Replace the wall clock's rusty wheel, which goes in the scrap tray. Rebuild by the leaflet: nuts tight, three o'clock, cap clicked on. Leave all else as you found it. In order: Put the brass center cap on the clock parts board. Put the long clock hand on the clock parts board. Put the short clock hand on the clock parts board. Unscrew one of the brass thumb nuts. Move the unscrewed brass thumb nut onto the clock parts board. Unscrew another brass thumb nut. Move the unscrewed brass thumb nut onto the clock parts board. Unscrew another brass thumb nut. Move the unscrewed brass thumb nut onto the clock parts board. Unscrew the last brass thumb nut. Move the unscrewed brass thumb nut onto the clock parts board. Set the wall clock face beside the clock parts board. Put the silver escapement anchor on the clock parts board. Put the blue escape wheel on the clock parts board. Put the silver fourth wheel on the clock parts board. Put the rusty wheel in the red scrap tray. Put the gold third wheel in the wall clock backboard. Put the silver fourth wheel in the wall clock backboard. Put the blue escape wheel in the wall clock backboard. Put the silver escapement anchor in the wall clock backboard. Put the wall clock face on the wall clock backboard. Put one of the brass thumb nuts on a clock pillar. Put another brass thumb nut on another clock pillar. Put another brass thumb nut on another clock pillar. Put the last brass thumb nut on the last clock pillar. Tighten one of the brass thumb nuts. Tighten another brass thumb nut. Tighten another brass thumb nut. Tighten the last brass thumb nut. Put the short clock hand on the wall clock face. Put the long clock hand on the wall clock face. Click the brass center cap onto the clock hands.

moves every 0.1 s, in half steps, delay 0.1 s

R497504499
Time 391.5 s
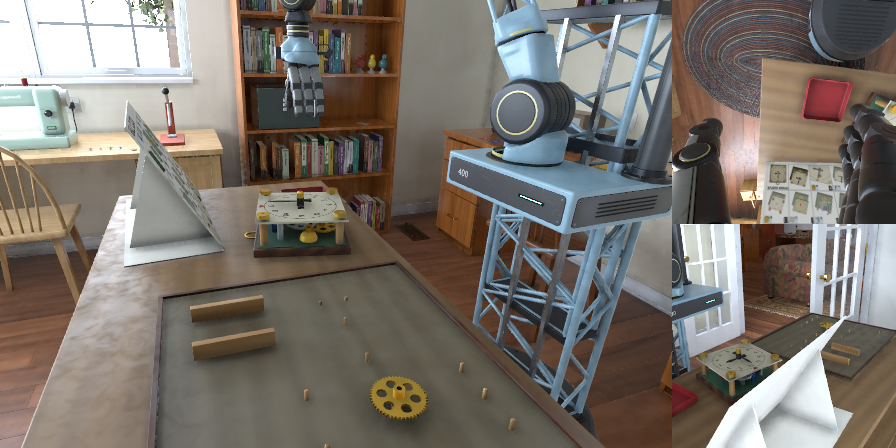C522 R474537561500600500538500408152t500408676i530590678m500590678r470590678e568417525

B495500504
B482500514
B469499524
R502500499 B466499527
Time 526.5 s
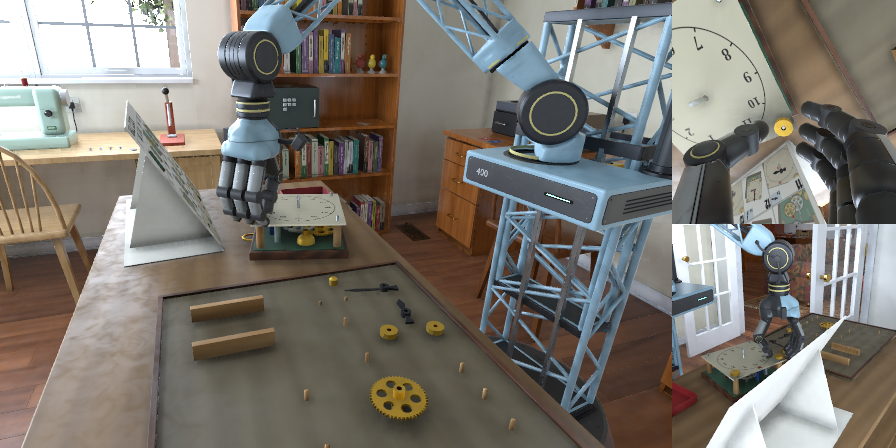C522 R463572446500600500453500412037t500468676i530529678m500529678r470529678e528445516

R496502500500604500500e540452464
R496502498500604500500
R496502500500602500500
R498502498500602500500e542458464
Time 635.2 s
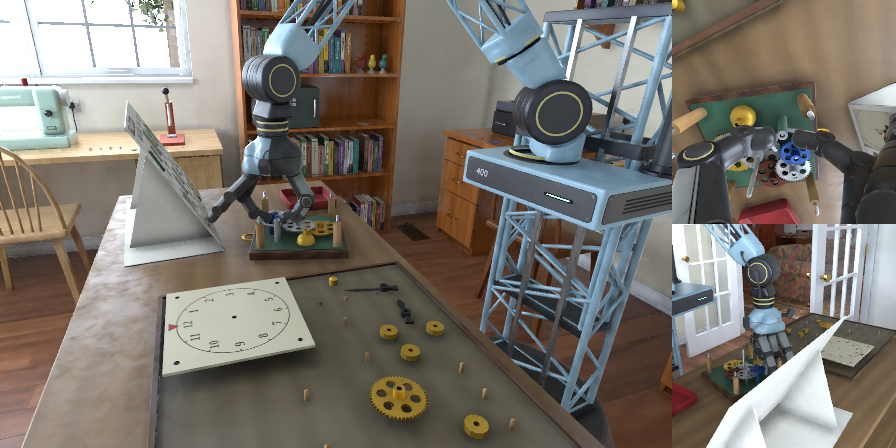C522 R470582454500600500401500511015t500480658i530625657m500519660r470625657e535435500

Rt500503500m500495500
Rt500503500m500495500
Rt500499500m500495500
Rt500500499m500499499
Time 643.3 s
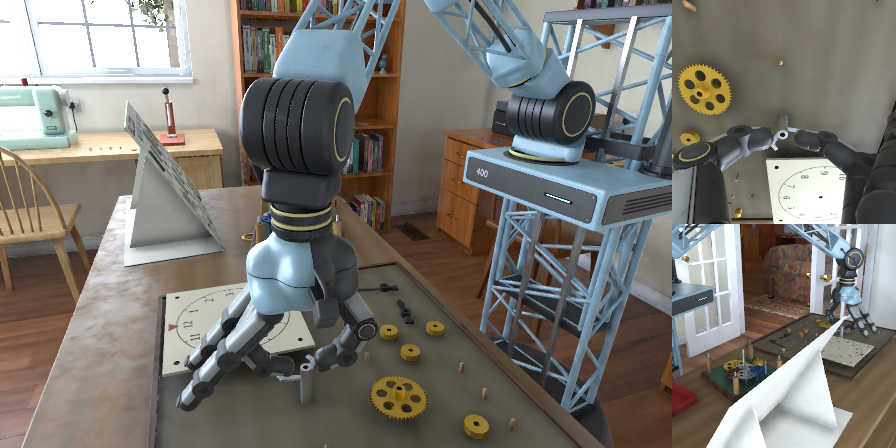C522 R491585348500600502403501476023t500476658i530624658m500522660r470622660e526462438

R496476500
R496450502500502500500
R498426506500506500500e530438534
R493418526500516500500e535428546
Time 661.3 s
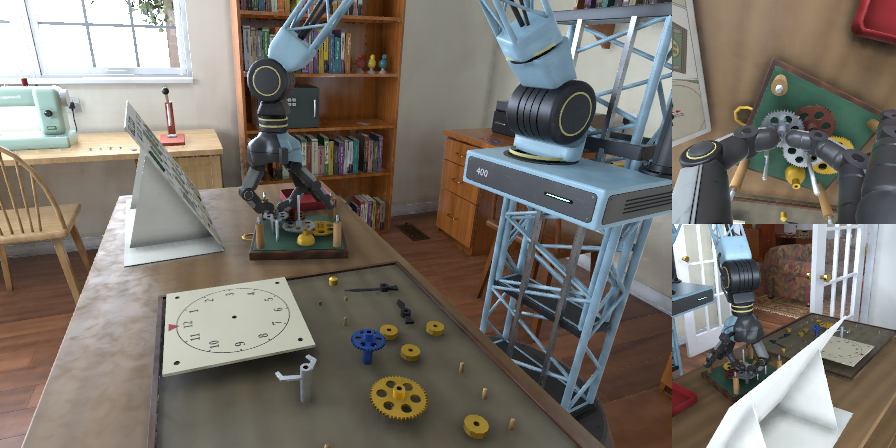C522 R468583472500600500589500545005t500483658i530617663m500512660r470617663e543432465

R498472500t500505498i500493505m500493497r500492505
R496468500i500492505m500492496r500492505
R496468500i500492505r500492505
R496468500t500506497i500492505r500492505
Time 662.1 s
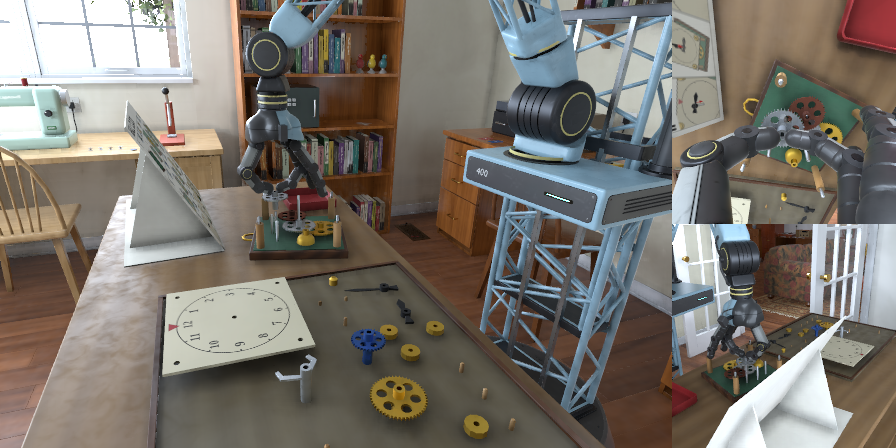C522 R468572472499600500589501545005t500483658i530600674m500511660r470598675e550427466

Ri500496502r500498501
hold
hold
R498486498
R500468492500498500500
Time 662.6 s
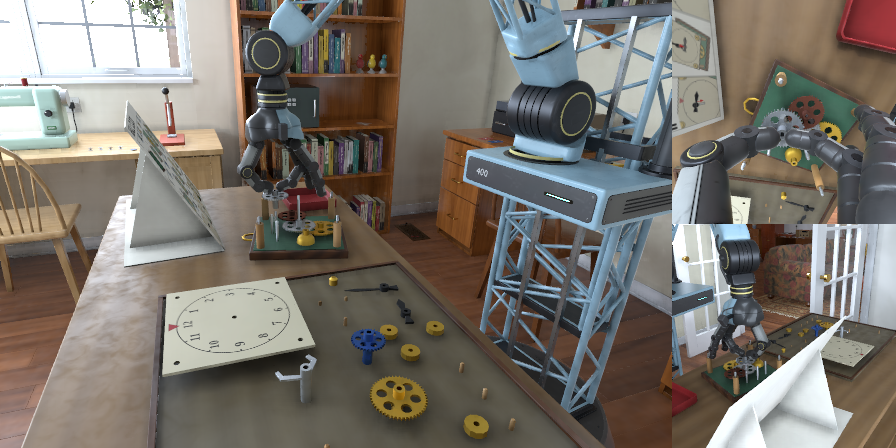C522 R468571472500600500589500545005t500483658i530595676m500511660r470595676e550427466

R510450472500494500500
R519446449500492500500
R528462423500488500500
R535484408500484500500
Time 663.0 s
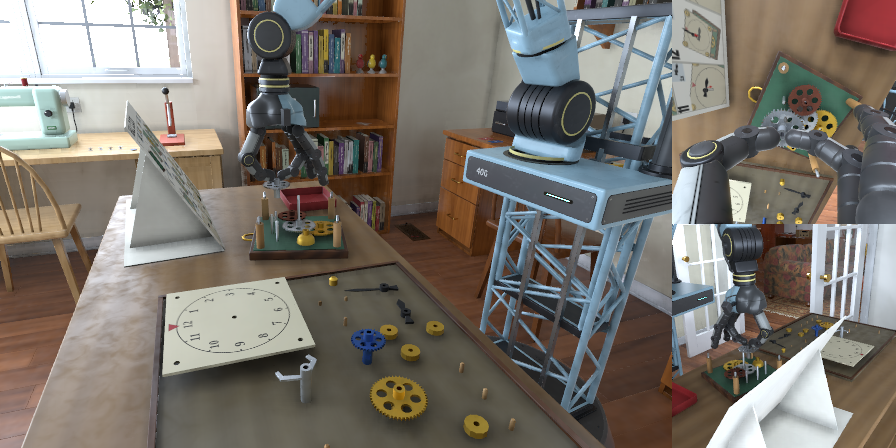C522 R470563467499600499588501548005t500483658i530595676m500511660r470595676e557423466

R540500398500482498500e552476497
R538502396498482498500
R540502398498482500500
R540504398498482500500
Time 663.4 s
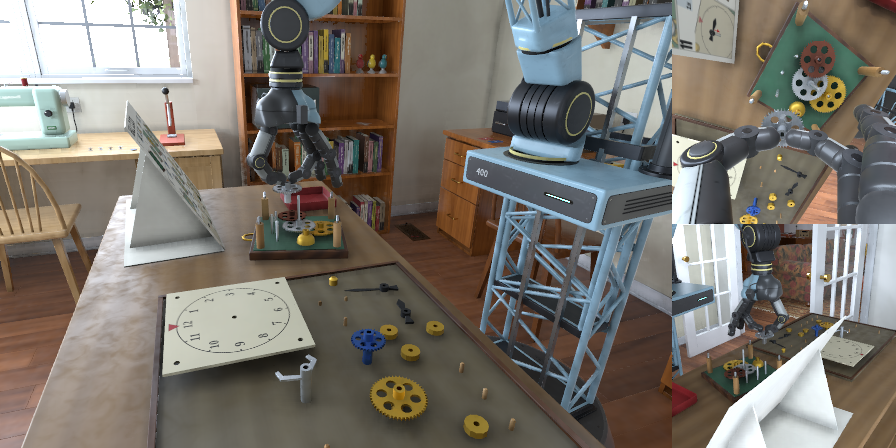C522 R478560448500600499582501557005t500483658i530595676m500511660r470595676e563421462

R540504396498482500500
R538502398498484500500
R538502400498484500500
R540502398498482500500
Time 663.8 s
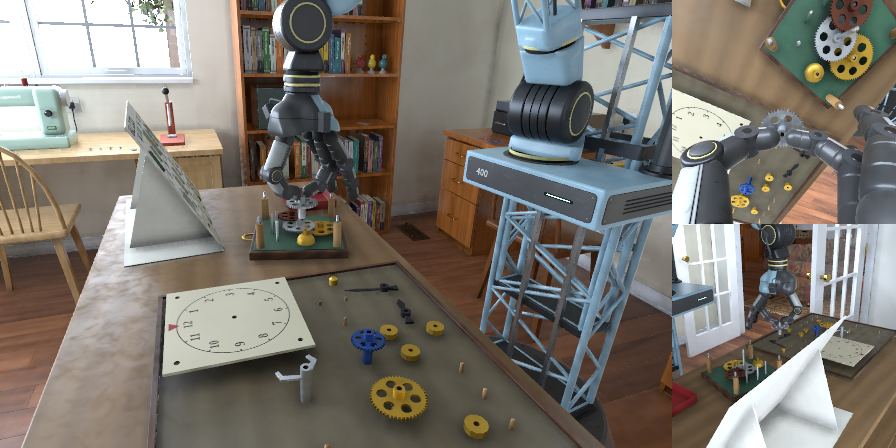C522 R488560425499600498573502568005t500483658i530595676m500511660r470595676e569420455

R540504398498482500500
R540504398500482500500
R540506398500482500500
R538514398498484500500
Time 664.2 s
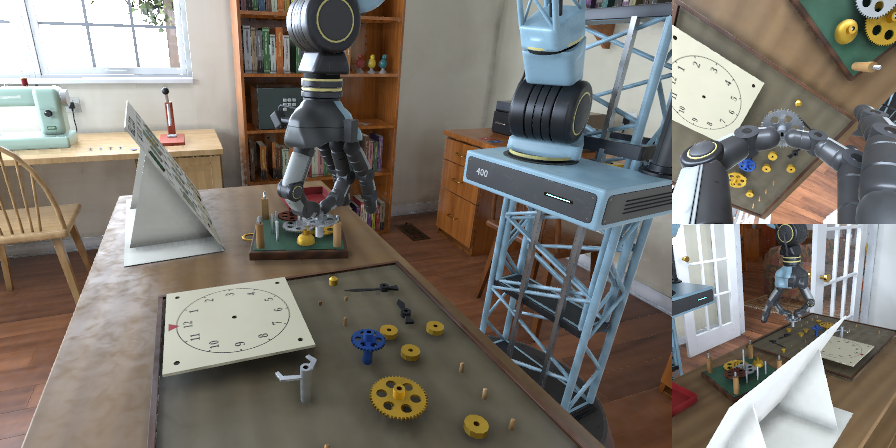C522 R495560408499600498565502576005t500483658i530595676m500511660r470595676e571421450

R535536410498486500500
R530558422498486500500
R519578445498490500500e491516473
R510586468e485518479
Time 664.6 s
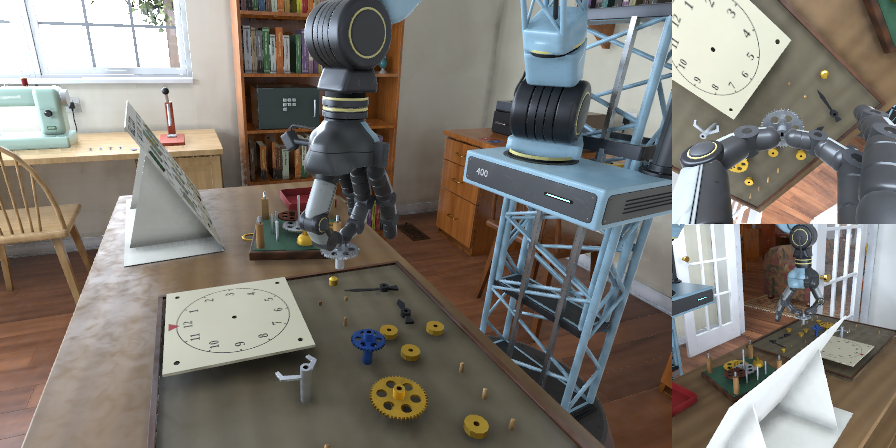C522 R503566389499600498557502582005t500483658i530595676m500511660r470595676e571425441

R503574490498498500500
R500554498
R498526500
hold
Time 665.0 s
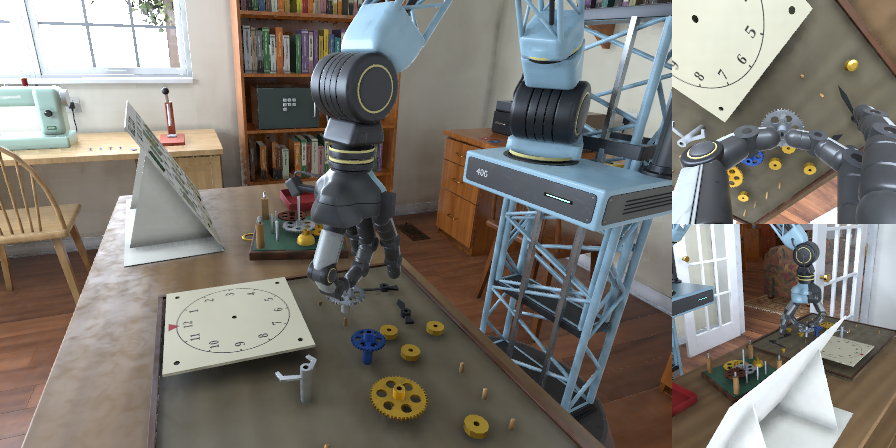C522 R505580385500600497555502584005t500483658i530595676m500511660r470595676e565431435

hold
hold
hold
R498510500
R498514500
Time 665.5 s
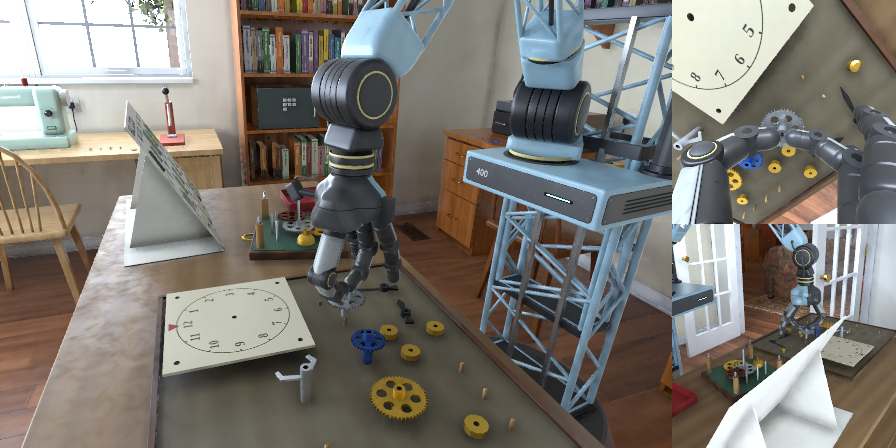C522 R505581385499600497555503584005t500483658i530595676m500511660r470595676e565431435

R498518500
R498514500
hold
hold
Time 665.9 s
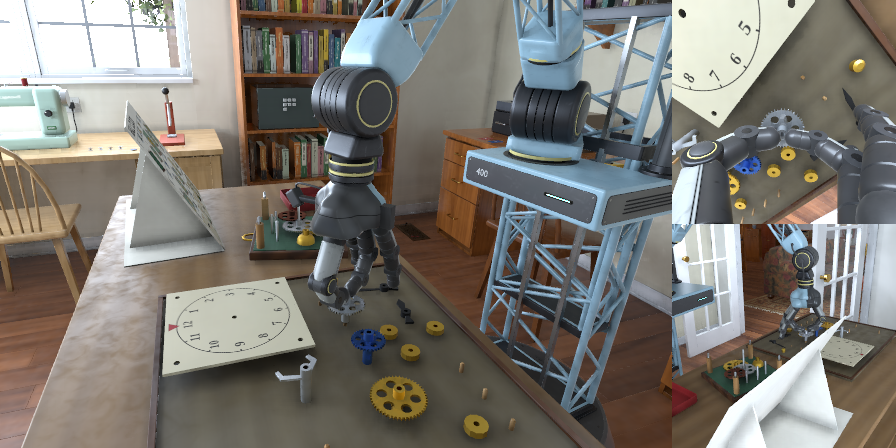C522 R505584385500600497555503584005t500483658i530595676m500511660r470595676e564433434

hold
R496512498
R496520498t500504497m500494497
Rt500501499m500498499
R498506500t500499500m500501500
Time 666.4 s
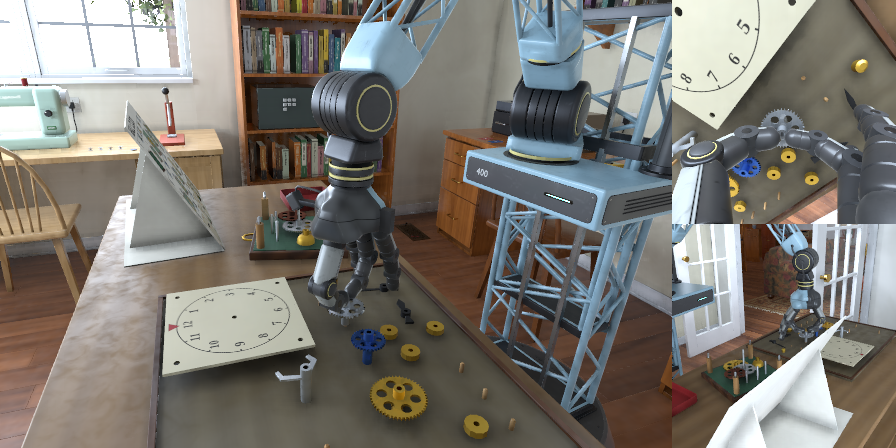C522 R505586385499600497555503584005t500483658i530595676m500511660r470595676e563433433

hold
Rt500498500m500501500
Rm500502500
Rt500496500i500512493m500505500r500512494
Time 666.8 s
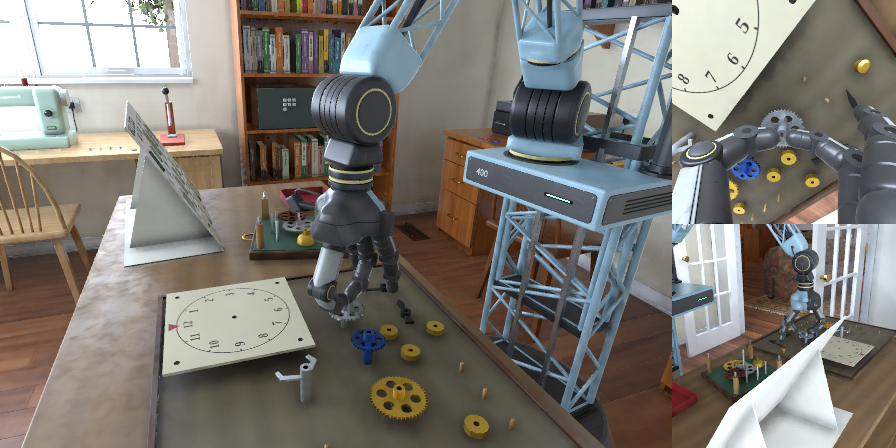C522 R505586385499600497555503584007t500482658i530595676m500512660r470595676e563434433

Rt500494500i500519490m500508500r500519489
Rt500494500i500520488m500508500r500523486
Rt500497500i500516489m500506500r500516489
Ri500506495r500511491
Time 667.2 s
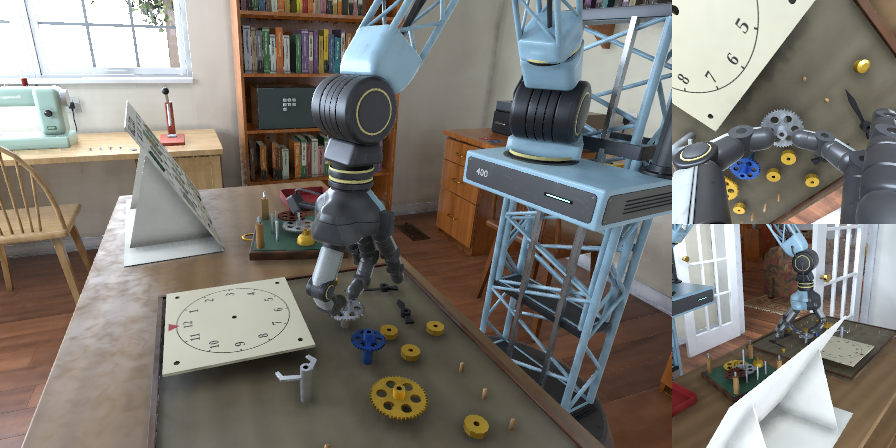C522 R505586385499600497555503584020t500476658i530614666m500520660r470616665e563434433

Ri500507495r500505495
Rr500505496
hold
Ri500506494
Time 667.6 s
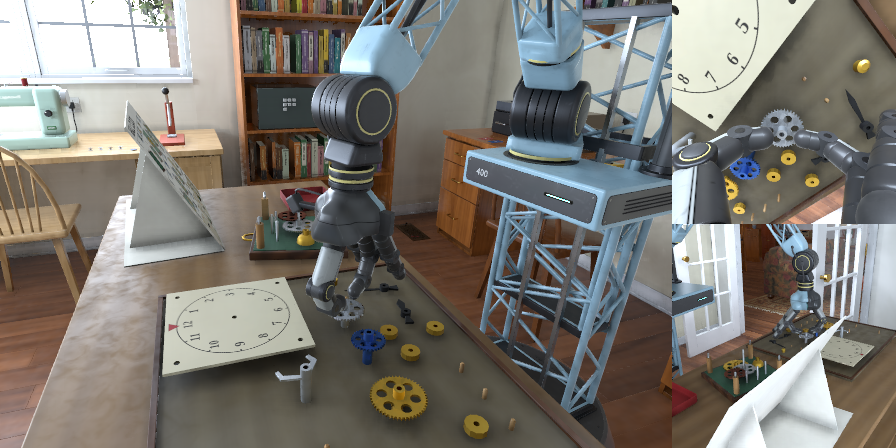C522 R505586385499600497555503584022t500476658i530619662m500522660r470619662e563434433

Ri500505495r500505496
hold
hold
R498486500
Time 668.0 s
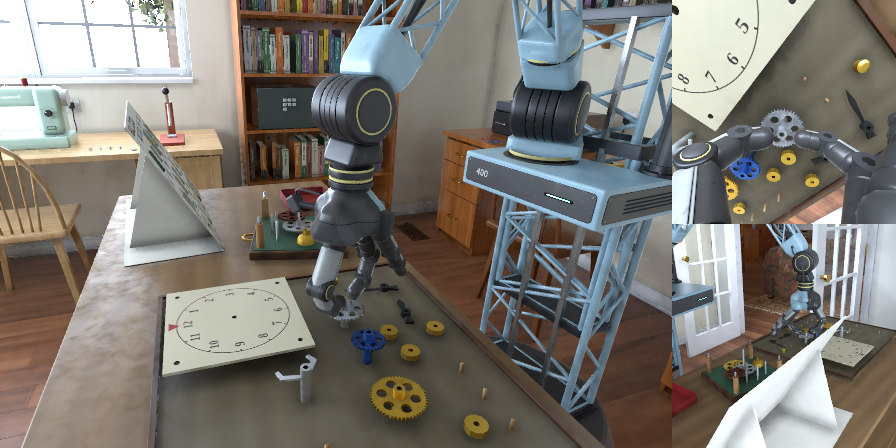C522 R505586385499600497555503584023t500476658i530624657m500522660r470624658e563434433

R498464500
R496434504
R493416514502498500500
R486414537502496500500
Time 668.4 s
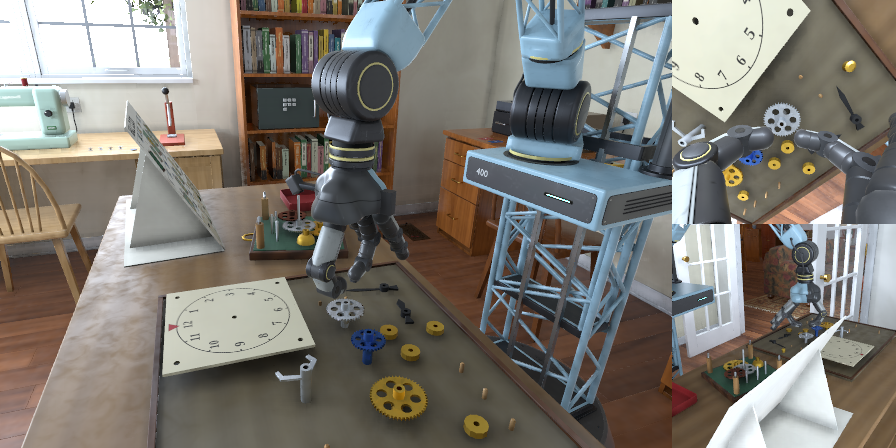C522 R505577386499600497555503584023t500476658i530624657m500522660r470625657e566430436

R478428565502494500500
R469456590502492498500
R466480602502490498500
R464498608502490498500e508470571
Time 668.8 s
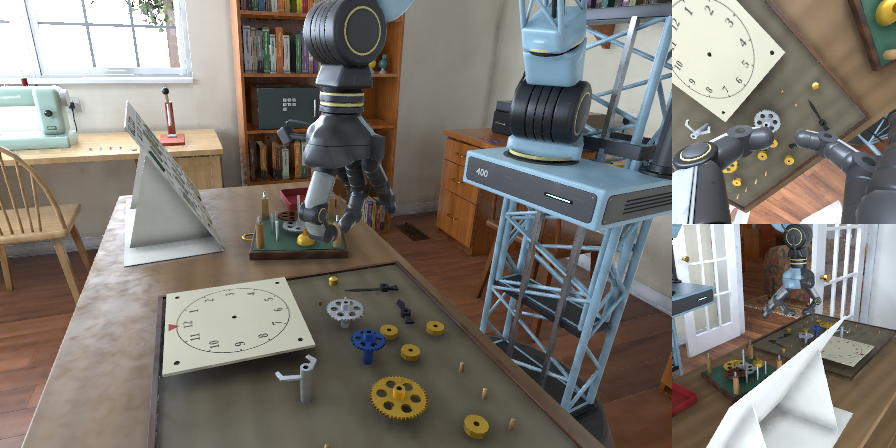C522 R500563400499600498551502586023t500476658i530624657m500522660r470625657e571423446

R464502608502490500500
R464504608502490500500
R464502608502490500500
R464502608502490498500
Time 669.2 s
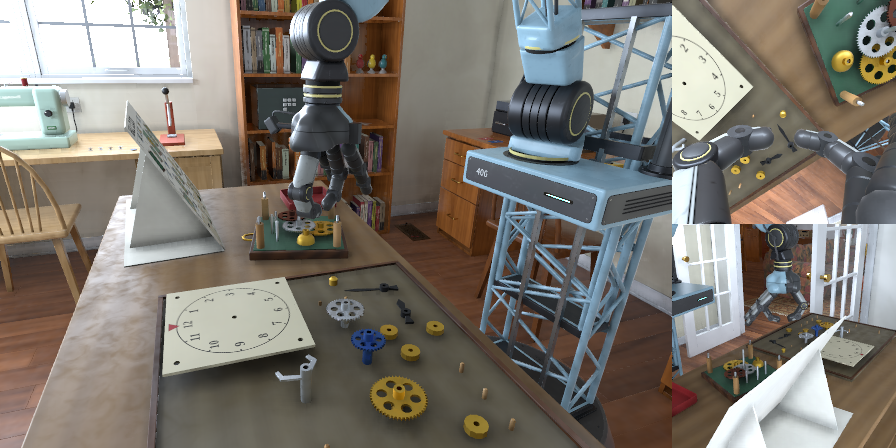C522 R494563422499600498544502590023t500476658i530624657m500522660r470625657e569420457

R464502608502490498500
R466504608502490500500
R466504608502490500500
R466502610502490500500
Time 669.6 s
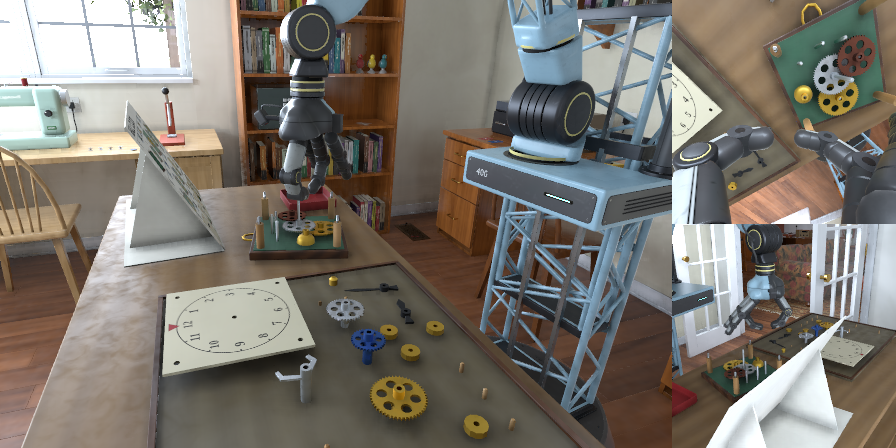C522 R487563444500600499537501593023t500476658i530624657m500522660r470625657e566419465

R464502608502490500500
R464504606502490500500
R466512604502490500500
R469536588502492500500
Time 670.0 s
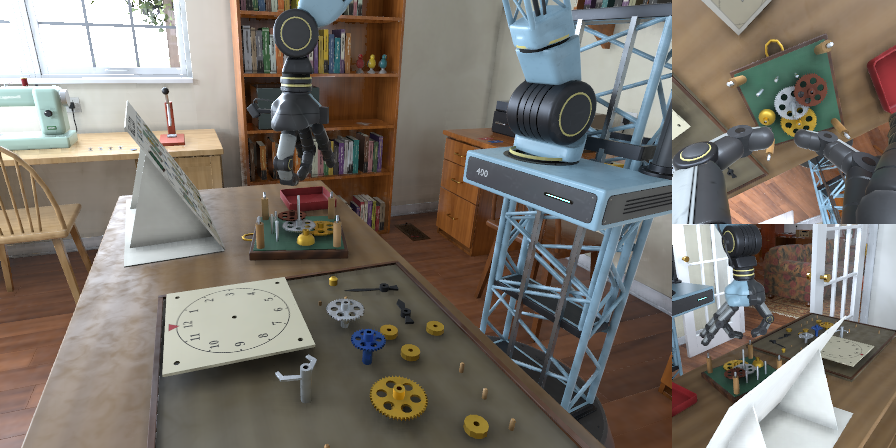C522 R480563466500600499530501595023t500476658i530624657m500522660r470625657e562419472

R478558567502494500500
R486564535
R493552514
R498530500
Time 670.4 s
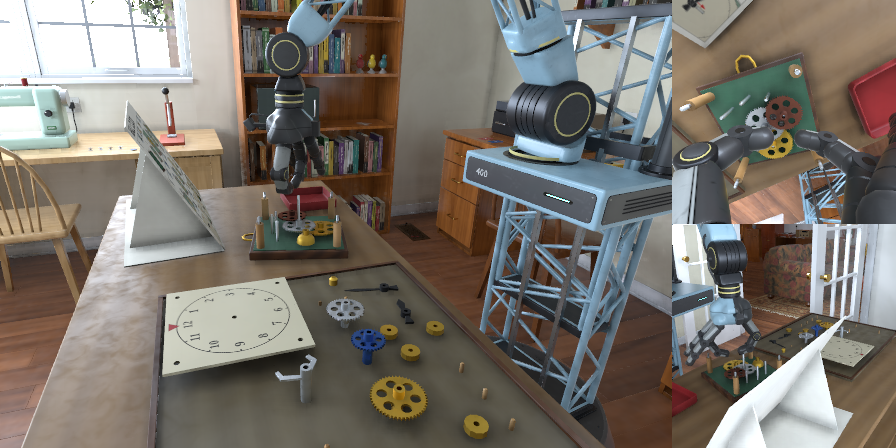C522 R476573477500600500526500596023t500476658i530624657m500522660r470625657e554423476

hold
hold
hold
hold
R496516500
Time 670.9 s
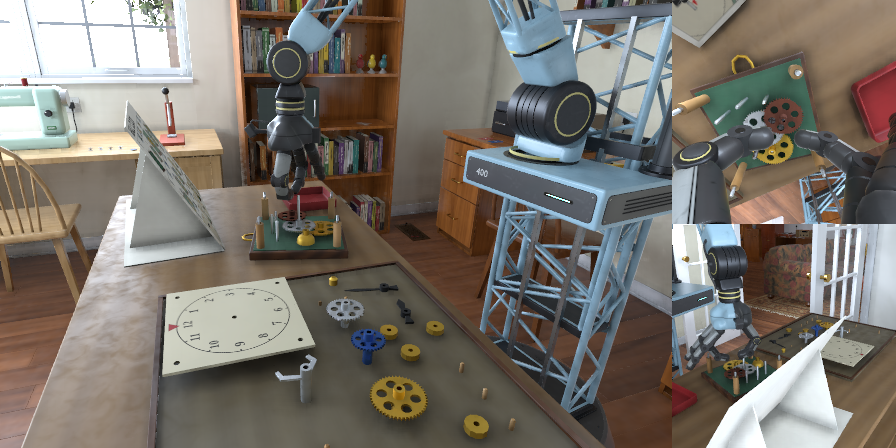C522 R476575477500600500527500596023t500476658i530624657m500522660r470625657e552424475

R498530500
R498540500
R498540500e497498516
R498536500e499498516
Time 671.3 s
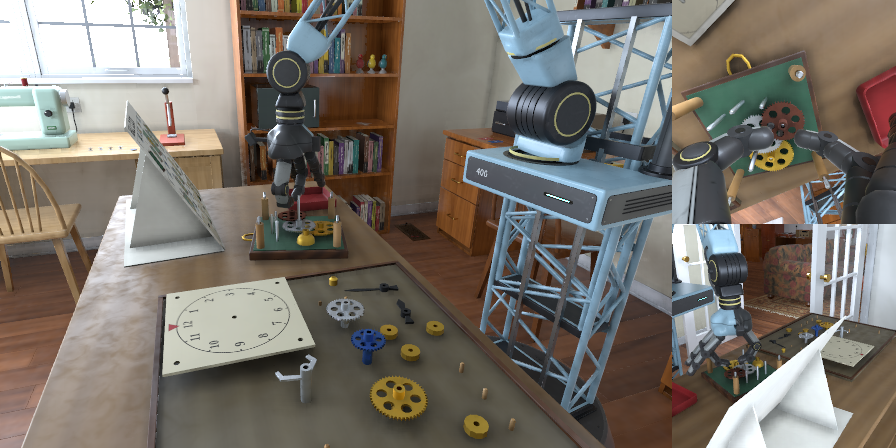C522 R476581478500600500527500596023t500476658i530624657m500522660r470625657e549426475

R498532500e503496512
R498520498e512492509
Re518486509
hold
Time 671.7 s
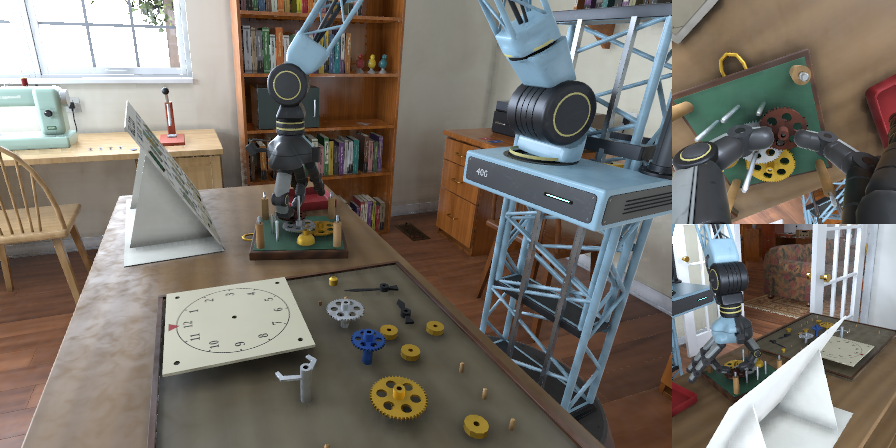C522 R476586477500600500527500596023t500476658i530624657m500522660r470625657e545429475

Rt500502500m500498500
Rt500505500m500495500
Rm500495500
Rt500504500m500495500
Rt500504500m500495500
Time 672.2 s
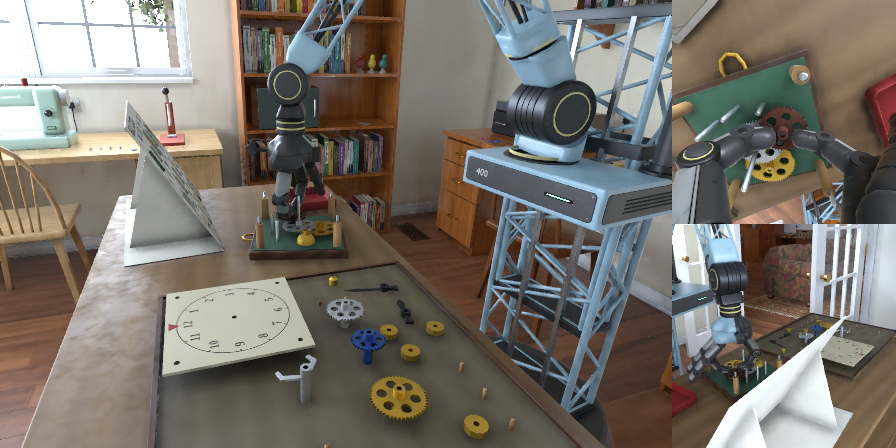C522 R476585478500600500527500596014t500480658i530624657m500518660r470625657e545428475

Rm500495500
Rt500504500m500495500
Rt500504499m500495500
Rt500500499m500498499
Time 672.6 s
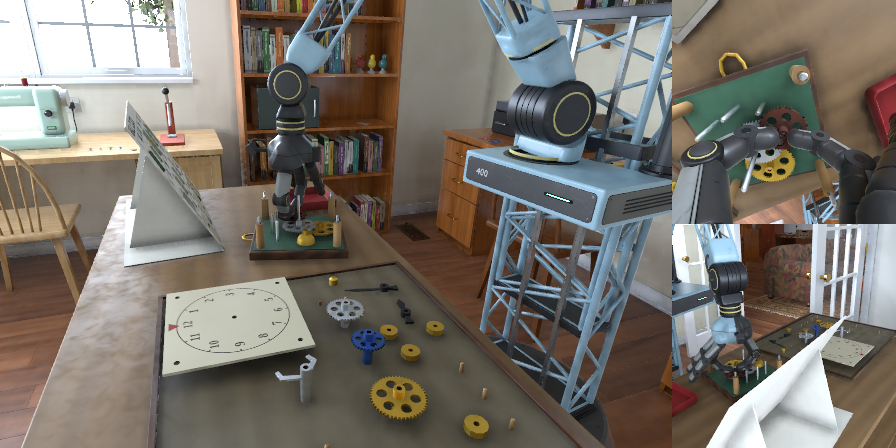C522 R476585478499600500527500596008t500482659i530624657m500514660r470625657e545428475

Rt500502498i500498502m500496497r500497503
Ri500496504m500495496r500494506
Rt500503498i500494505m500495497r500493506
R498502500i500492506m500495498r500494505
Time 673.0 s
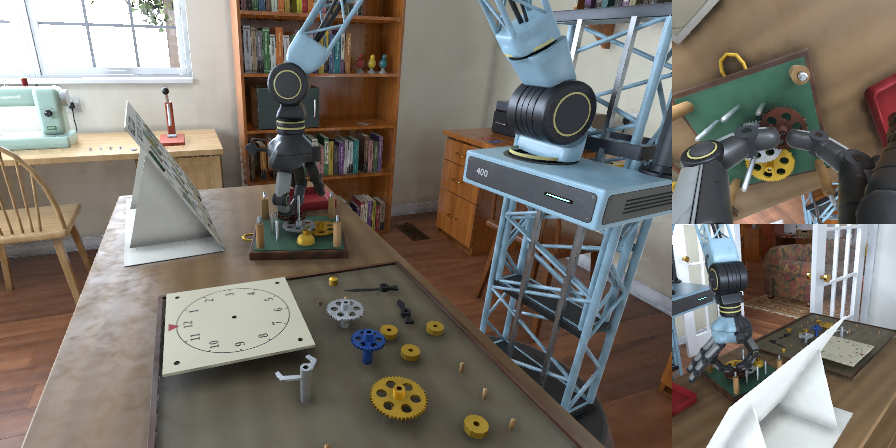C522 R476585478499600500527500596006t500483658i530623658m500512660r470623659e545428475

R498492500i500492506r500494504
R496478500t500503498i500493505r500495504
R496466500t500504498i500493505m500494497r500494504
R498464500t500505498i500492505m500493497r500492505
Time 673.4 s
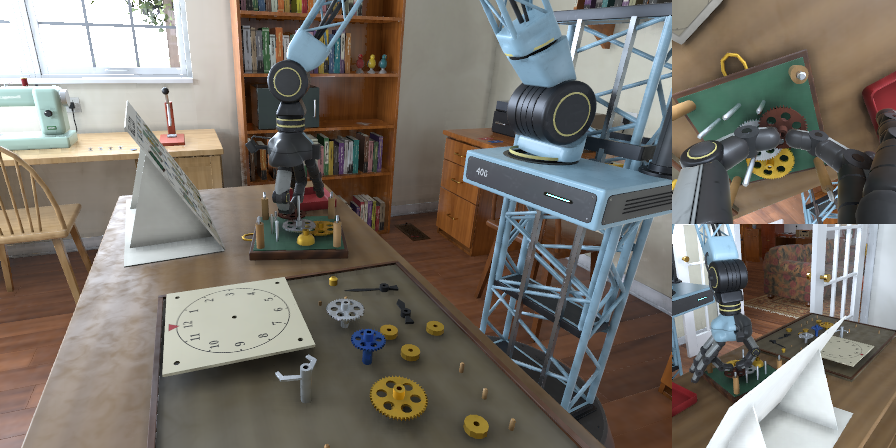C522 R476583478499600500527500596005t500483658i530614665m500512660r470615665e547427476

R498466498i500492505m500492496r500493505
R498472498t500505497i500492505r500492505
R496484500i500492504r500492505
Rt500506497i500492504r500495503
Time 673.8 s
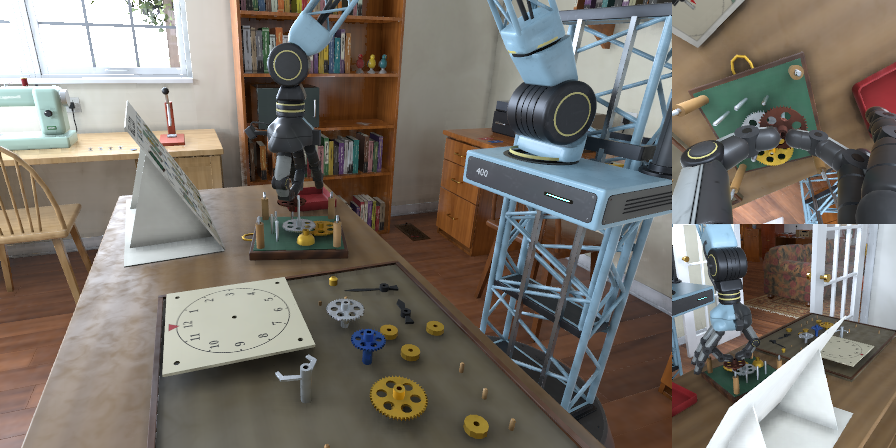C522 R476576477499600500527500596005t500483658i530605671m500512660r470607670e552424476

Ri500492504r500496502
hold
hold
R498486500r500497501
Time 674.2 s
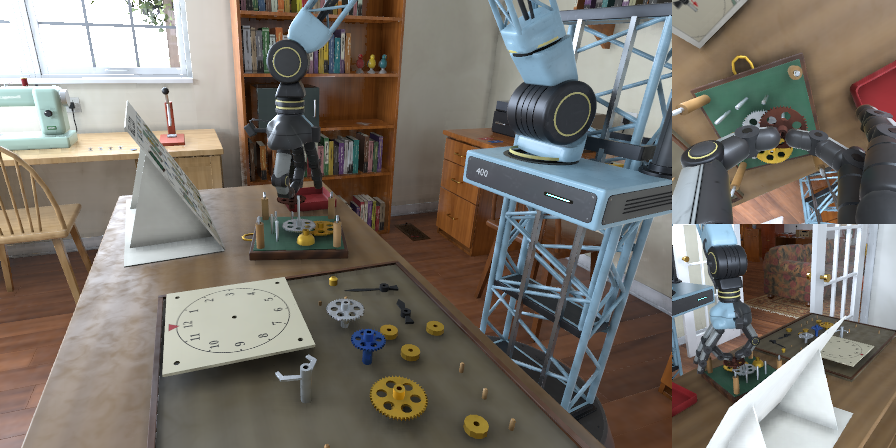C522 R476575478499600500527500596005t500483658i530596675m500512660r470601674e552424476

R500468506
R501446522r500497501
R506440544r500497501
R506454572
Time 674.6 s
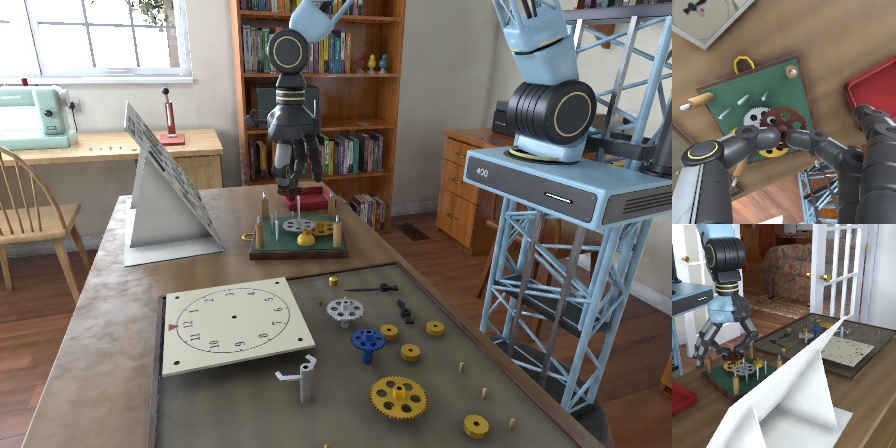C522 R477569479499600500527500596005t500483659i530595676m500512660r470597675e556421477

R511476593498500498500
R512494605
R512500607
R512502605
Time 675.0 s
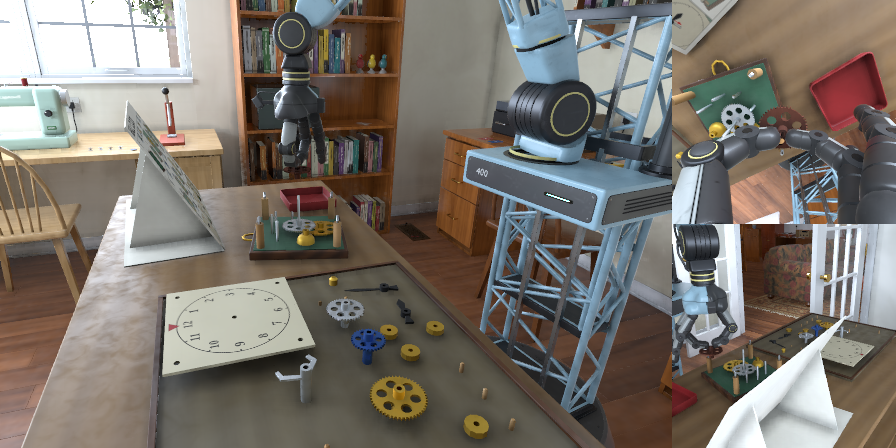C522 R479562497500600499527501596005t500483659i530595676m500512660r470595676e561418485

R512504605500500500500
R512516605
R511530597
R508556573
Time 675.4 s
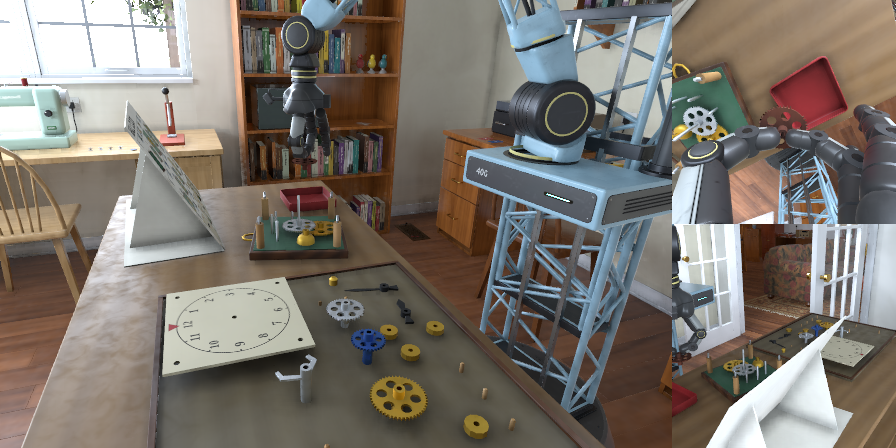C522 R482563518500600499526502596005t500483659i530595676m500512660r470595676e560418492

R503572546
R501568520
R498550506
R500526500
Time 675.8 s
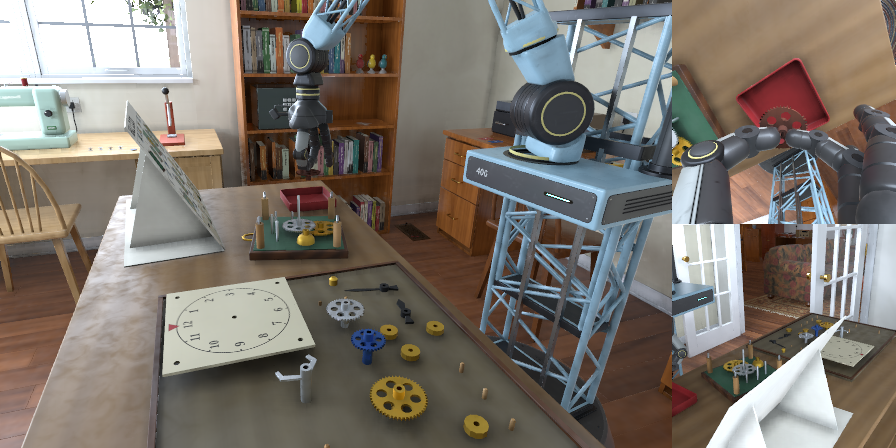C522 R483575529500600498526502596005t500483659i530595676m500512660r470595676e552423497

hold
hold
hold
R496504500
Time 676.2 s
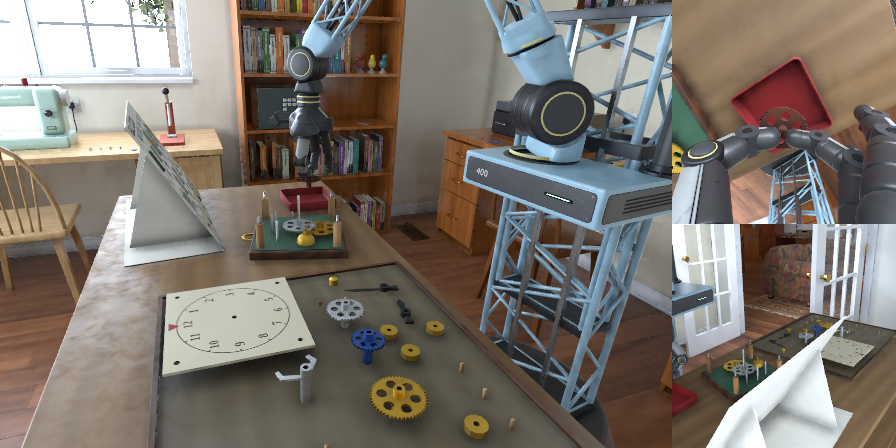C522 R483578529500600499527501596005t500483659i530595676m500512660r470595676e550424498

R496512498
R496526498498500500500
R496542498
R496550500e491508524
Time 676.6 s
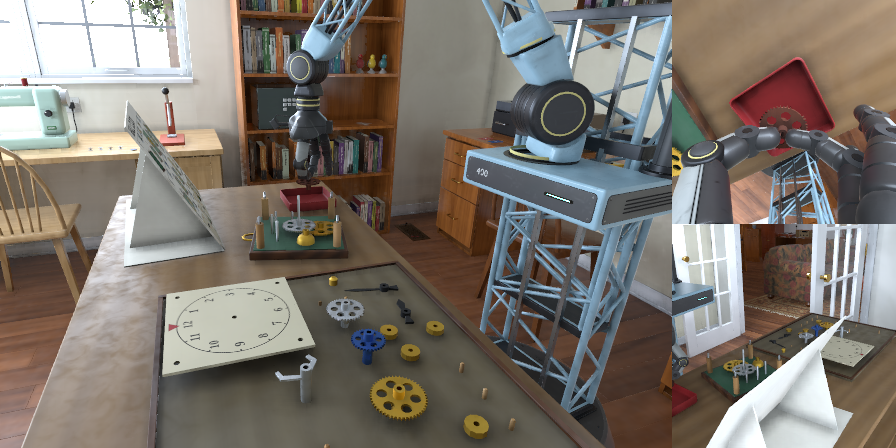C522 R483581529500600498527502596005t500483659i530595676m500512660r470595676e548425498

R496544498
R498534500
R498522500t500503498m500496498
Rt500501500m500499500
